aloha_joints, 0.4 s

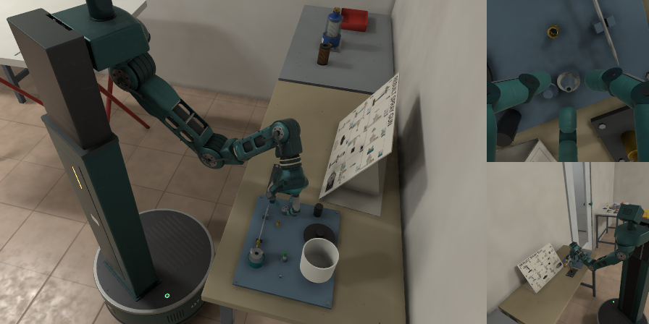R joints 68 42 91 -30 -103 -145, 223 -499 847, 0 0 -100, 46 89 0, 38, tips 0 -27 152, 24 14 153, -23 14 152. Torso joints 517. Base. Camera -395 -894 1735, 52 49 -70, 70 -72 2
[1.189, 0.742, 1.588, -0.524, -1.798, -2.539, 0.26, 0.000, -0.027, 0.152, 0.024, 0.014, 0.153, -0.023, 0.014, 0.152, 0.517, 0.000, 0.000, 0.000]

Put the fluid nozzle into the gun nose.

[1.189, 0.700, 1.571, -0.519, -1.746, -2.509, 0.26, 0.000, -0.028, 0.153, 0.024, 0.014, 0.153, -0.023, 0.014, 0.152, 0.517, 0.000, 0.000, 0.000]
